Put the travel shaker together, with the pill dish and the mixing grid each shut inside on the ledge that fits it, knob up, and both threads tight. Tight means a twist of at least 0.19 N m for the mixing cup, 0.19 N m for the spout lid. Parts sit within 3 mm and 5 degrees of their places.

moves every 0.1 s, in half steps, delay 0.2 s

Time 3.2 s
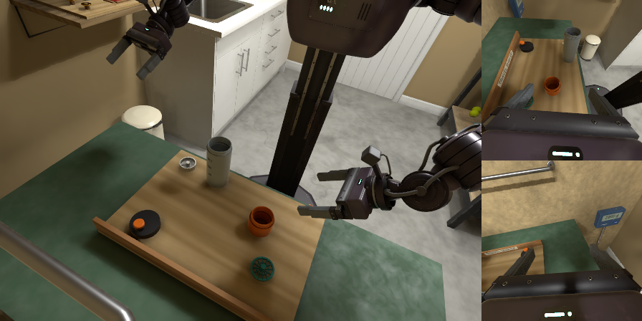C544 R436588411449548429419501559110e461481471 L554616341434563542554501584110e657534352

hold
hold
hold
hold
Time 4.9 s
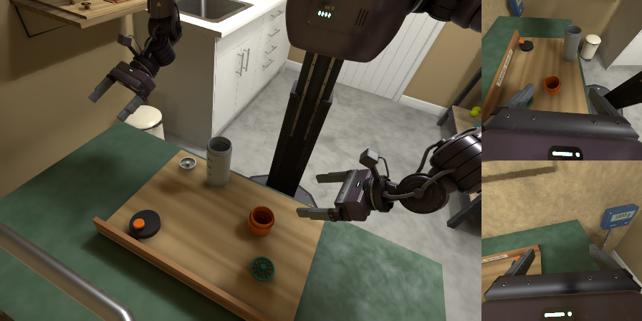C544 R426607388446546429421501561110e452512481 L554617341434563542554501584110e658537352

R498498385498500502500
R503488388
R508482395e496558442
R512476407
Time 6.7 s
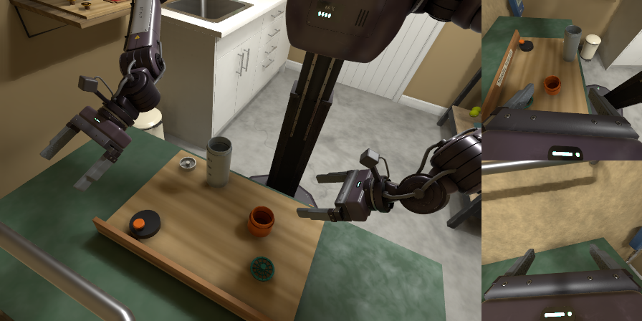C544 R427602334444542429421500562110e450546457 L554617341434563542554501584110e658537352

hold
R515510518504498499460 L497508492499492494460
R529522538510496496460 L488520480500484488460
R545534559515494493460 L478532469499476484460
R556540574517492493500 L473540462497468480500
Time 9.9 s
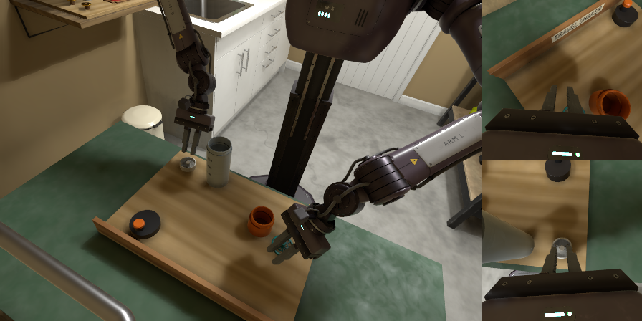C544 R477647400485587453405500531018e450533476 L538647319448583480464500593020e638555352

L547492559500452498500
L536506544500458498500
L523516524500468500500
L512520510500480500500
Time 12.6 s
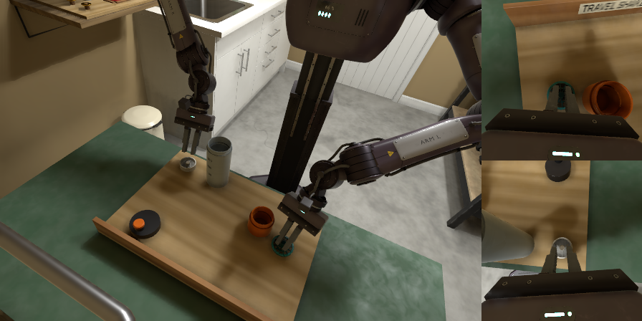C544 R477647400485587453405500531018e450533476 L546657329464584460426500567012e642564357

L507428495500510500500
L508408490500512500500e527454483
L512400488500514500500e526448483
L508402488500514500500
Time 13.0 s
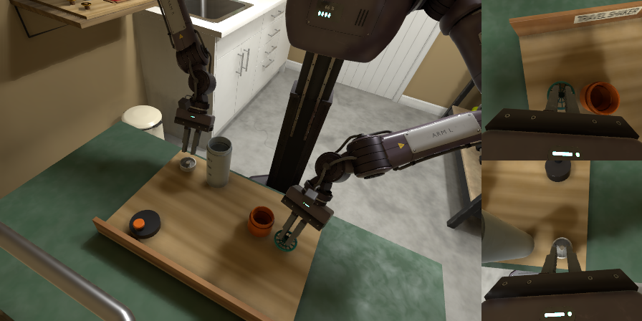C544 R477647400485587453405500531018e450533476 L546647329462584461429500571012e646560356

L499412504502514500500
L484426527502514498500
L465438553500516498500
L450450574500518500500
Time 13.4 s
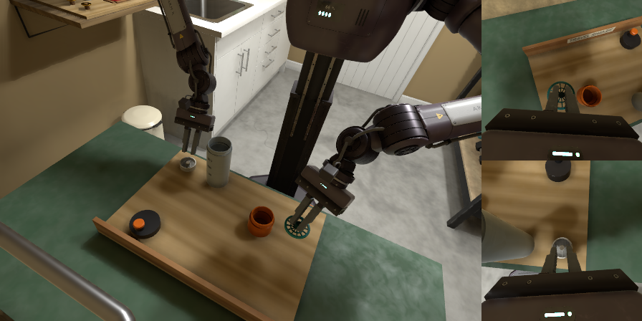C544 R477647400485587453405500531018e450533476 L547626327458584466437500578012e651550353

L444466585500518500500
L442476587500516500500
L441480590500514500500
L443482591502514500500
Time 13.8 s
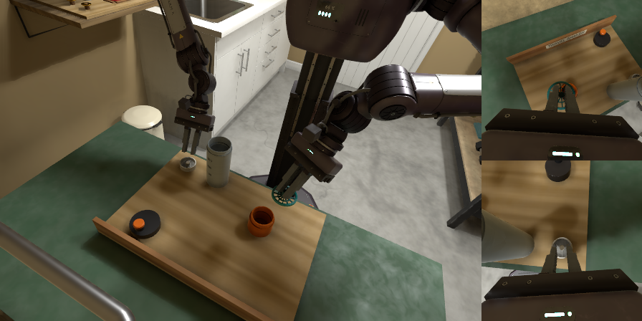C544 R477647400485587453405500531018e450533476 L537615342454584472448500585012e643548350

L443484591500514500500
L441486592500514500500
L441490592500514500500
L443496589500516502500
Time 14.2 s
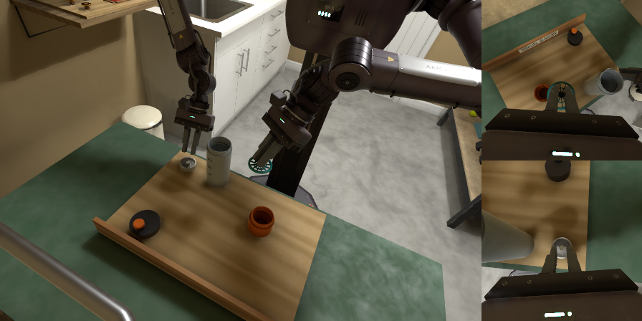C544 R477647400485587453405500531018e450533476 L523612362452584477457500590012e627550349

L451506580500516502500
L460514564500514502500
L477520541500510502500
L491522520500506502500
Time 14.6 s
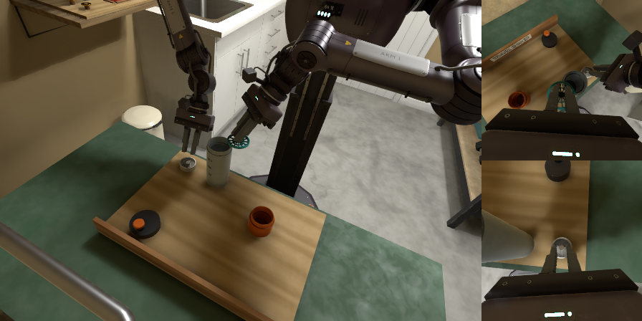C544 R477647400485587453405500531018e450533476 L510611381449584483468500595012e610552353

L499514508
L502504502
hold
hold
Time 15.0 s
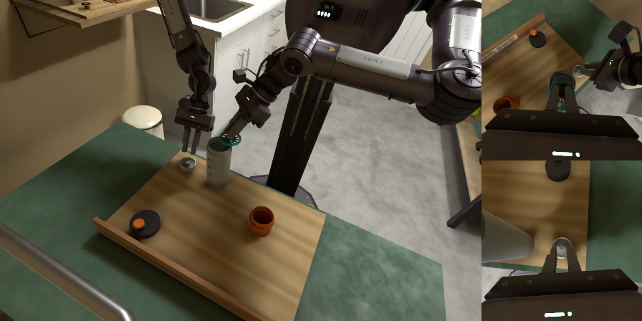C544 R477647400485587453405500531018e450533476 L506616386448584486473500596012e606554355

hold
L487498498
L471500495
L468504493
L477510496
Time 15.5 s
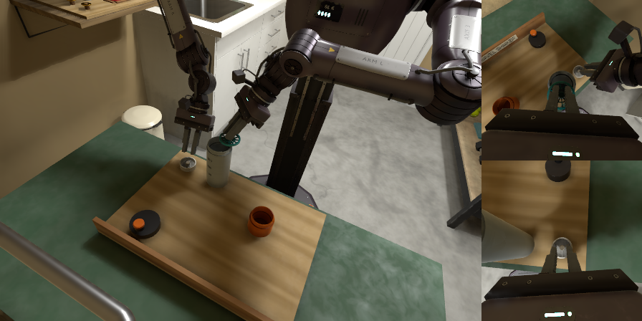C544 R477647400485587453405500531018e450533476 L505616386447584486473500596012e605554355

L489514498
L500518500
L504520501
L504520501
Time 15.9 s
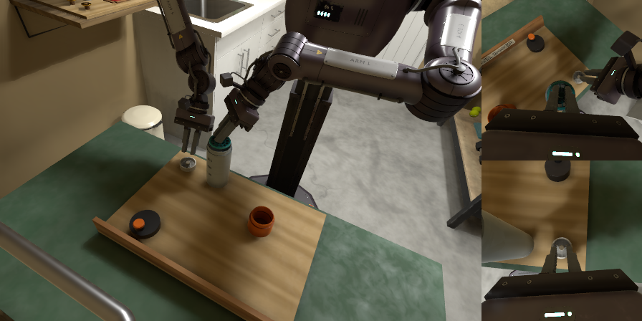C544 R477647400485587453405500531018e450533476 L499618385448584486473500596012e602554357

L502520502
L502518502
L502508502
hold
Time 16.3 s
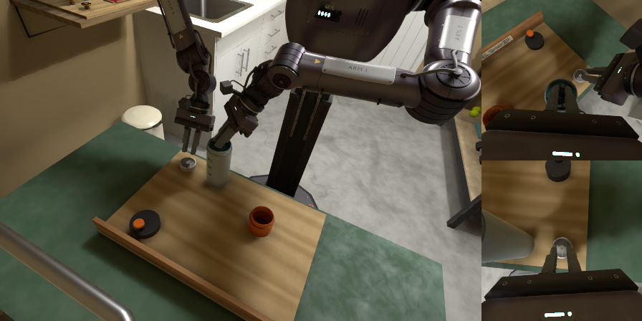C544 R477647400485587453405500531018e450533476 L499623385448584486473500596012e602556357

hold
L502500502500500500515
L502500502500500500508
hold
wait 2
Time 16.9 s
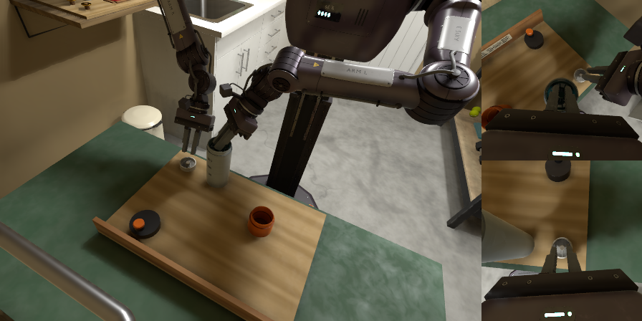C544 R477647400485587453405500531018e450533476 L499624385448584486473500596012e602556357

hold
R501506496 L502486502
R497518484 L502464502
R495526481 L509456494
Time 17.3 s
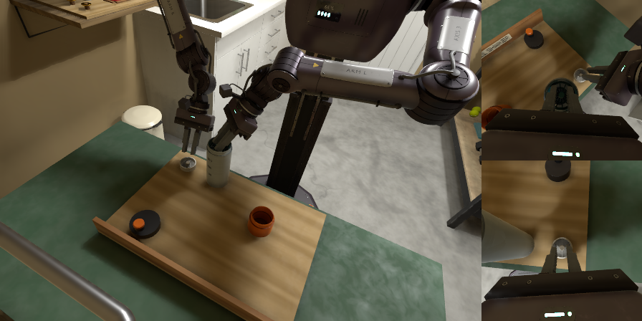C544 R477647400485587453405500531018e450533476 L499625385448584486473500596020e602556357

R498526486 L520464484498500502500
R501524492 L537474469497498507500
R504520497 L560482451496498511500
R504514501 L578488436496498511500
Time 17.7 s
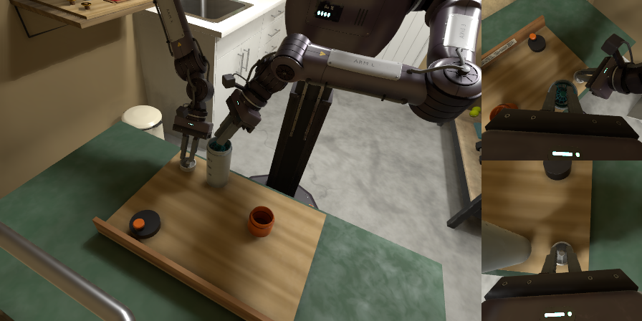C544 R476653397485587453405500531018e450539473 L501617383447583485473500596020e604554355

L585494430498498511500
L583502431498498511500
L582514433496500513500
L578526434496500513500
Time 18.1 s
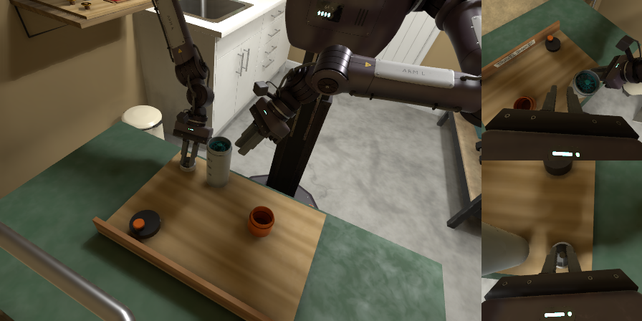C544 R476656396485587453405500530018e451542472 L516614370441579482471500596020e627551350

L578538434496498511500
L576546436496498511500
L573554441496498513500
L569560441496498513500e556506529
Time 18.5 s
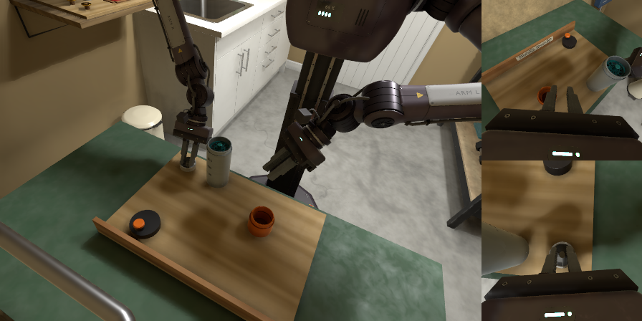C544 R476656396485587453405500531018e451541472 L534620355435573479471501596020e653549353

L569564443496498513500e541506525
L564562446496498511500
L558556451497498509500
L546544463497498509500
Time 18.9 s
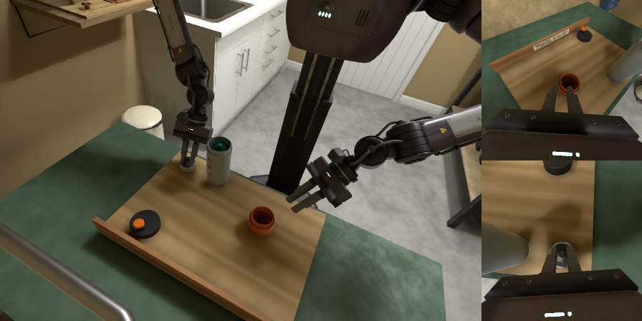C544 R476656396485587453405500531018e450541472 L549633341428566477469500595020e666550360

L532530476
L520518486498500502500
hold
hold
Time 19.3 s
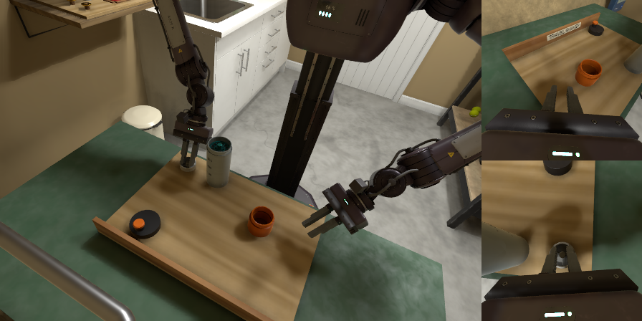C544 R476656396485587453405500531018e450541472 L559643333425561475468500595020e669553363

hold
hold
R502500502500500500490
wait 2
R500498502
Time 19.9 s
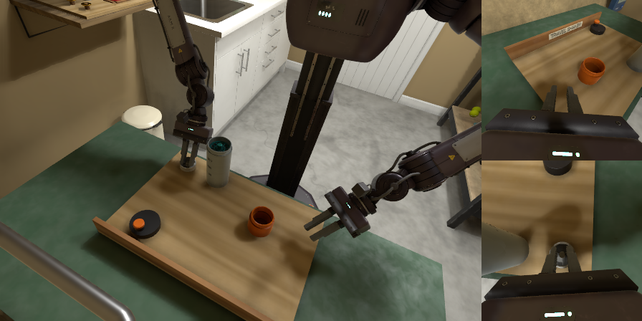C544 R476656396485587453405500531018e451542472 L560644332425561474468501595020e669553363

hold
hold
R502494500
R502476498500498500500
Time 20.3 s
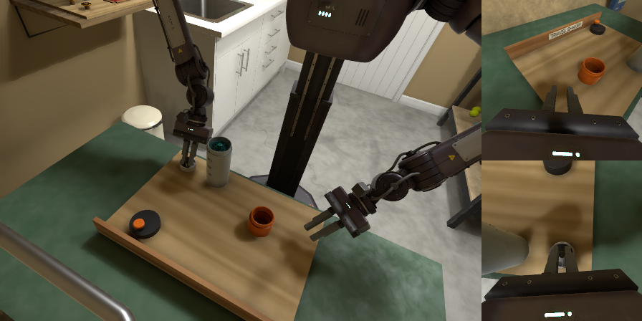C544 R476656396485587453405500531012e450542472 L560644332425561474468501595020e669553363

R499454492500494500500
R496432478500492500500
R491416463500490500500
R491414449500490500500
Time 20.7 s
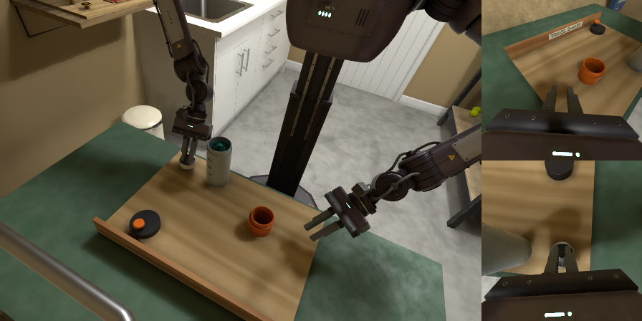C544 R476651395486587452404500529012e450538473 L560644332425561475468501595020e669553363

R496422440500490500500
R515434432500488500500
R536448427500488500500
R558464425500488500500e495554438
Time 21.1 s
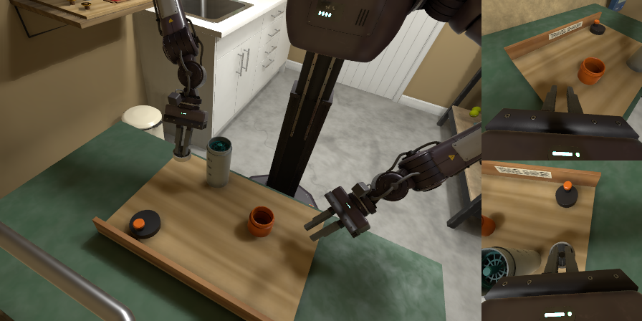C544 R474633384489587451402500521012e449530475 L560644332425561474468501595020e669553363

R574478426500488500500e499564423
R583488431500488500500e508568415
R589496438500490500500
R592502443500490500500
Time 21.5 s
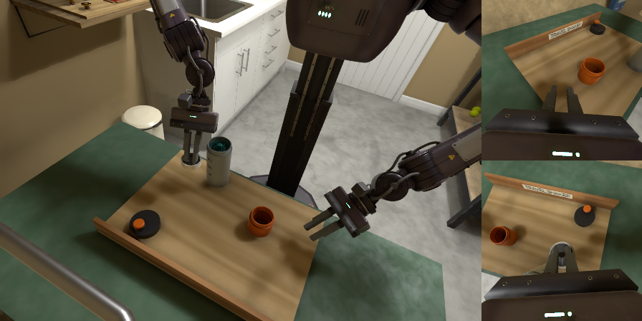C544 R485625368494587450401500512012e449541463 L560644332425561475468501595020e669553363

R595508451500488500500
R593514463500488500500
R590524480500490500500
R582534504498490500500
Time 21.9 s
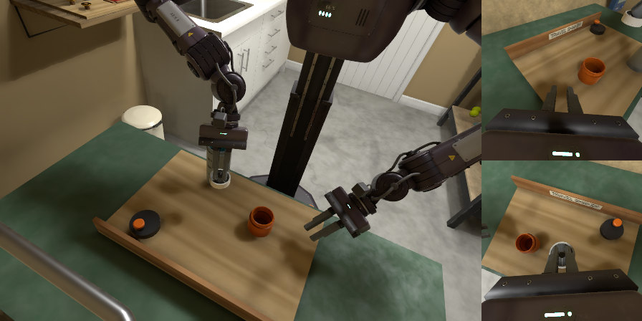C544 R506626354498587450400500503012e454555444 L560644332425561475468501595020e669553363

R571540520498490500500
R559540512498490500500
R552536495500492500500
R540524483500494498500
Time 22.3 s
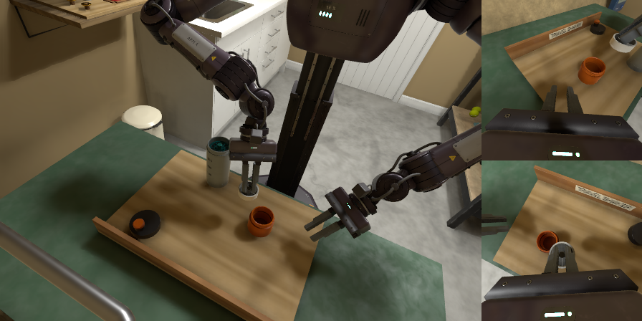C544 R524633353502587450400500495012e460564436 L561644332425561475468500595020e669553364

R523512480500496498500
R510504488
hold
hold
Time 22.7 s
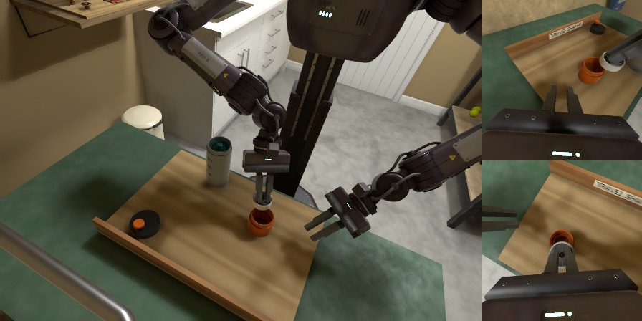C544 R532639350505587451400500491012e465568431 L561644332425561475468500595020e669553364

R498498502
hold
hold
hold
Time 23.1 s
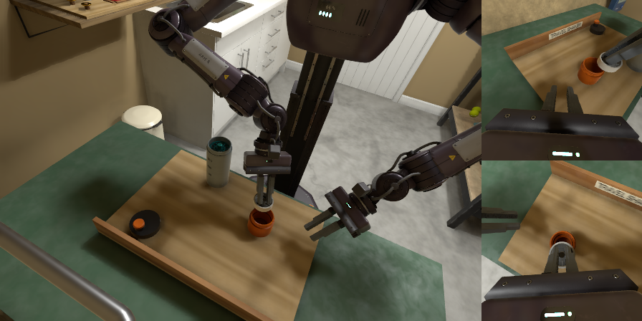C544 R533639350505587450400500490012e466568430 L560644332425561474468501595020e669553364

hold
hold
R498498502
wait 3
R502500486
R501502471
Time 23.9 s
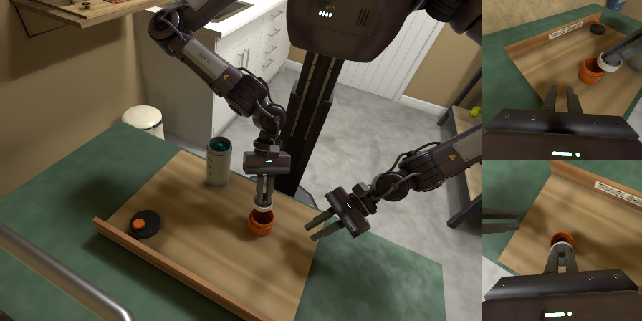C544 R532639350505587450400500490012e465568431 L560644332425561475468501595020e669553364

R503506471
R502510479
R500514490
R500518498
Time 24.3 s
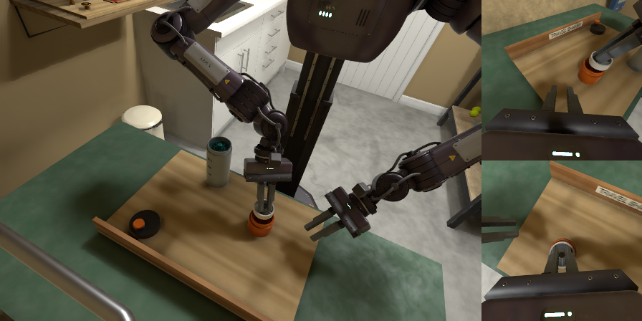C544 R533641344505587451400500490012e468569427 L560644332425561475468500595020e669553364

R500520502
R501520504
R498520502
R498516502
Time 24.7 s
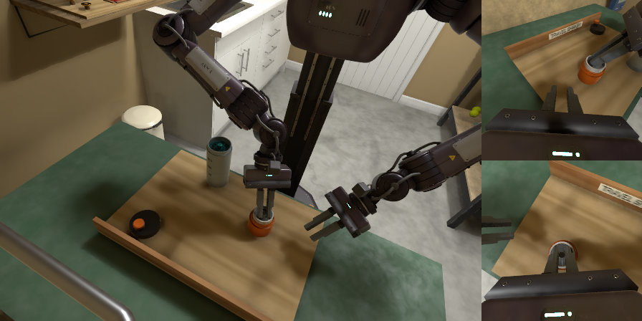C544 R533645343505587451400500490012e469570426 L560644332425561475468501595020e669553364

R500510502
hold
hold
R498500502500498500514
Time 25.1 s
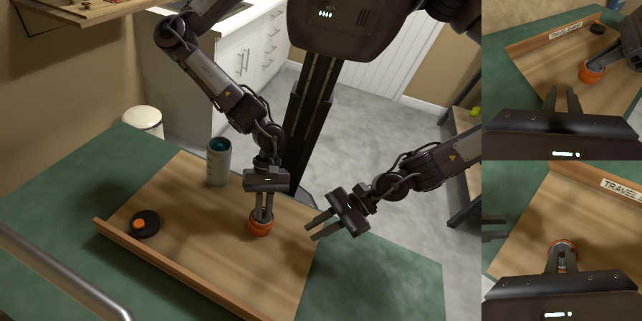C544 R533648343505587450400500490012e469570427 L560644332425561475468501595020e669553364

R498500502500498500506
hold
hold
hold
R500498502
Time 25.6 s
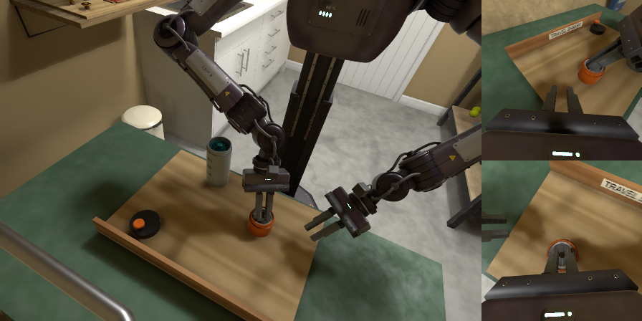C544 R533648343505587450401500490012e469570427 L560644332425561475468501595020e669553364

R500496502
R500484502
R500472502
R500468502
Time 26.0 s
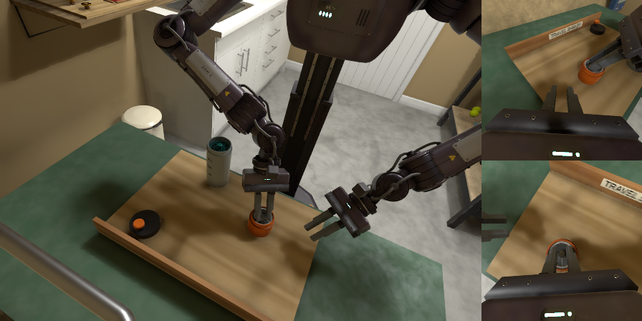C544 R533648343505587451401500490018e469570427 L560644332425561475468501595020e669553364

R500472502
R498482502
hold
hold
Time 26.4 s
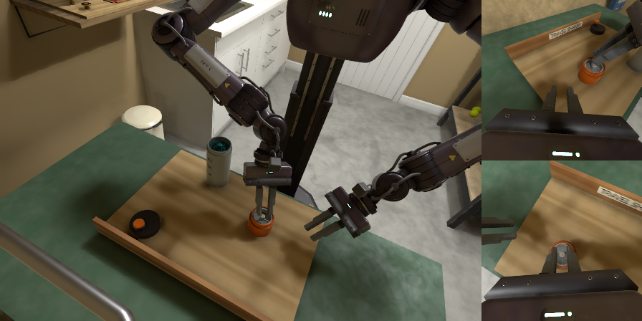C544 R533641343505587450401500490018e468569427 L560644332425561475468501595020e669553364

hold
R489488516503488508540 L500500502500500500540
R476476535509472517540 L500500502500500500540
R458462552514454524540 L498498502500500500540
R449454566519442529540 L498498502500500500540
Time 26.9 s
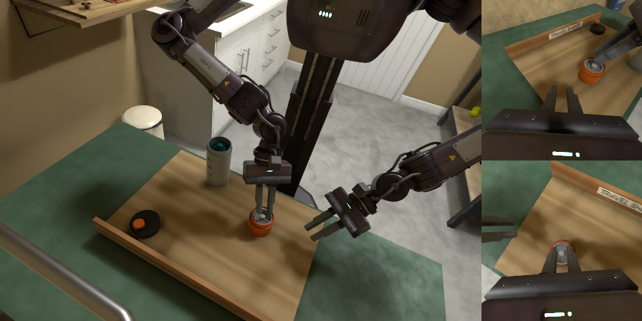C544 R532640345505587452401498486018e467568427 L561644332425561475468500595020e669553364

R442450575522434531540 L500498502500500500540
R440450577523430528540 L500498502500500500540
R440448577523430524540e464430512 L500498502500500500536
R442448577524428522537e463412509 L499498504
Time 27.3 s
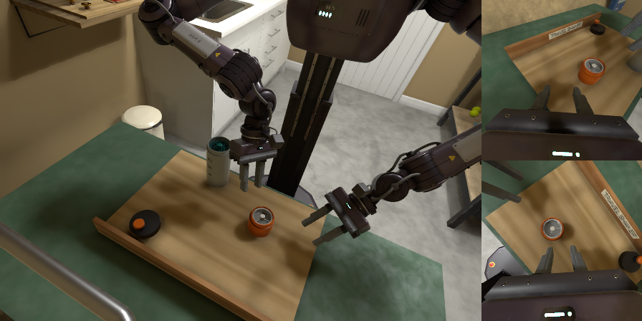C544 R522631358504594465417483446040e460558429 L560644332425561475468500595052e669553364

R444452575523426518500e470404511 L487496519498494502500
R445460570525428514500e476406514 L470496538497486505500
R452472563524434512500e484422511 L452498559495478507500
R463482553520442509500e495444505 L439502572494474509500
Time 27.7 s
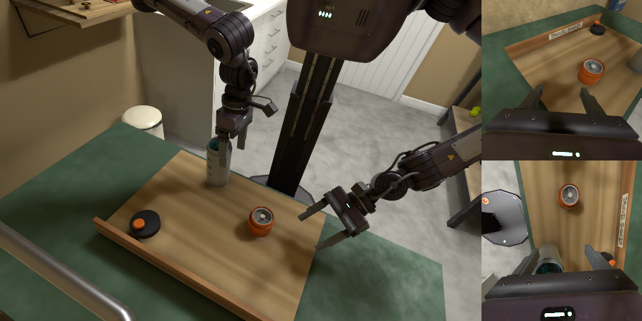C544 R509620374502598482461485409092e452540432 L559644333425560473467500594082e669554364

R478498534515456503500e499460496 L439512570494472511500
R489508516510472500500e503476485 L443522559494474511500
R497506507506486501500 L450528529494480511500
L459528499495484509500
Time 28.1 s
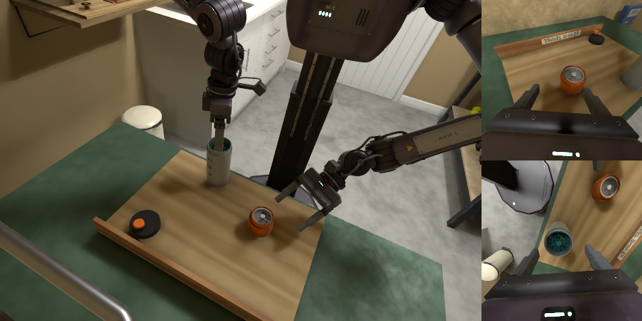C544 R501616385500600497504497400092e450527435 L547645347427554457450501587088e661566366

R502500502 L464528482497488507500
L468528477499494504500
L474522480498498502500
L481516485
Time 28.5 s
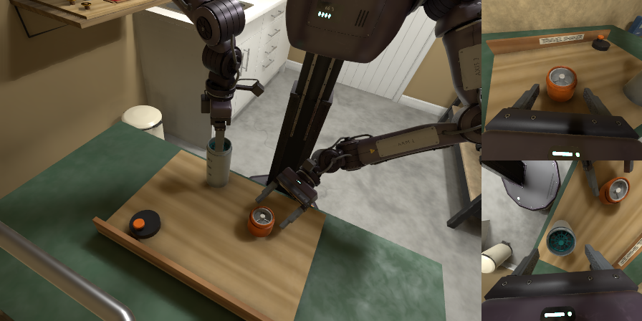C544 R500617385500600500510500401092e450526434 L537652348430548447439500579088e649579371

L491508494
hold
hold
hold
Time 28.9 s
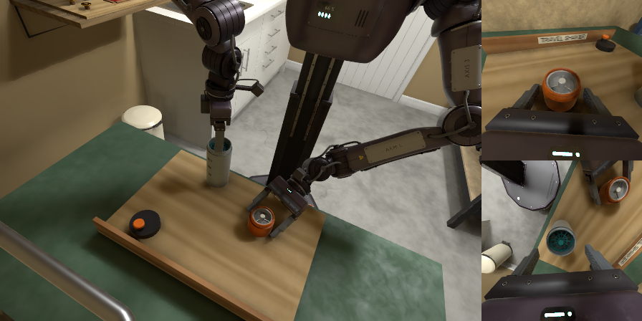C544 R500617385500600500510500401092e450526434 L532656345430547446439500579088e643581371

hold
hold
R504498501
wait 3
R507516503 L502498500500500500460
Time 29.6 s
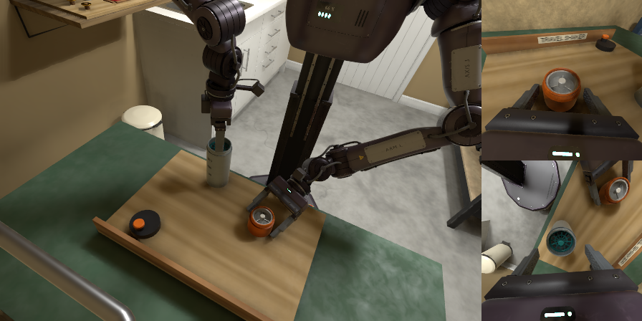C544 R500617385500600500510500401092e450526433 L532656345430547446439500579088e643581371

R511536502 L502498500500500500460
R509546503 L502498502500500500460
R504546501
R502536502
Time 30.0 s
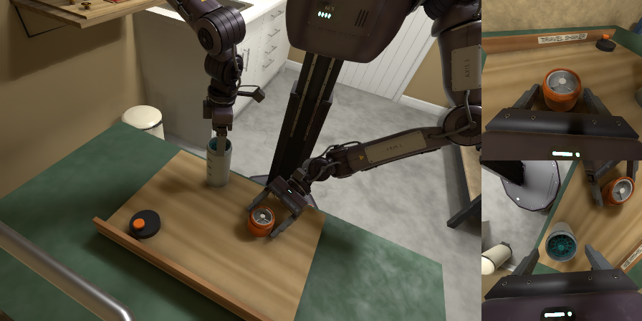C544 R501623385500600500510500401092e451528432 L532656345430547446439500579088e643581371

R502524502 L500500502500500502460
R503512504 L500500502500500502460
L502500502500500500490
L502500502500500500490
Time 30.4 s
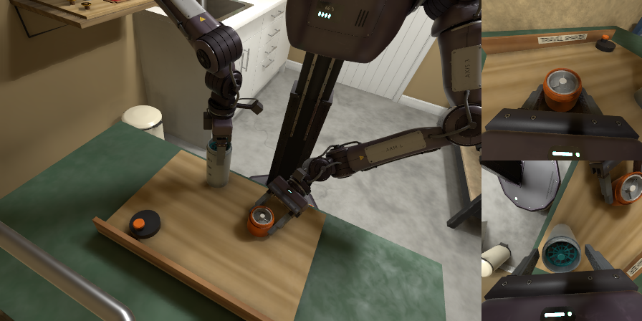C544 R501630386500600500510500401092e451531430 L532656345430547446439500579067e643581371

L502500502500500500490
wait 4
R502498502500500500460
R502498502500500500460
R502498500500500500460
hold
R502498502500500500460
R502498502500500500460
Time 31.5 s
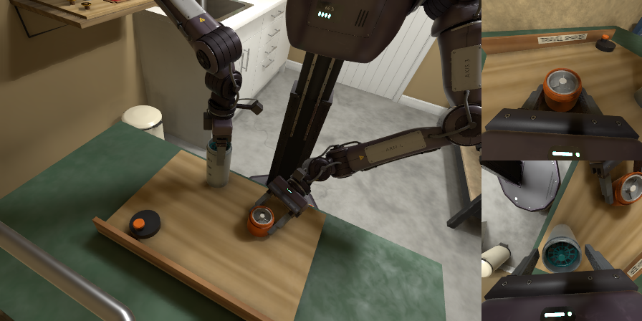C544 R501630386500600500510500401086e451531430 L532656345430547446439500579067e643581371

R502498502500500500490
R502498502500500500490
R502488500500498500490
R506470497500494500500
R516450485498490502500
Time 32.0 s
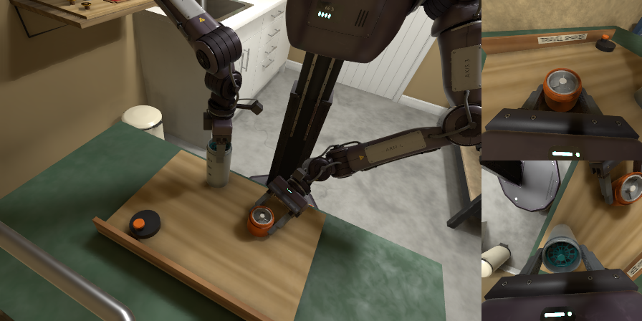C544 R501630385500600500510500401072e451531430 L532656345430547446439500579067e643581371

R529438469500486502500e515462459 Le498498500
R542438450500482500500e529438434
R552448436500482500500e545436419
R559460429500482500500e555444417
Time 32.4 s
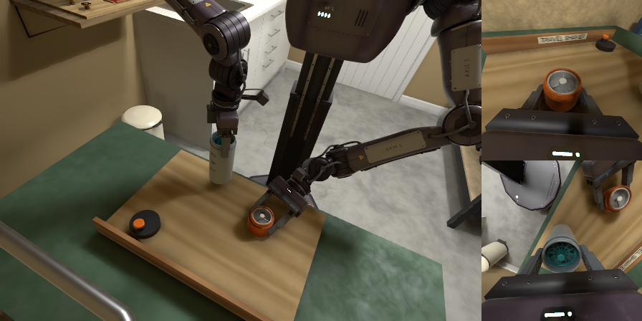C544 R504621382500600500518500402072e453527426 L532656345430547446439500579067e643581371

R560472427500482500500e561462420
R562484424500482500500
R563496422498482500500
R559506429498484500500
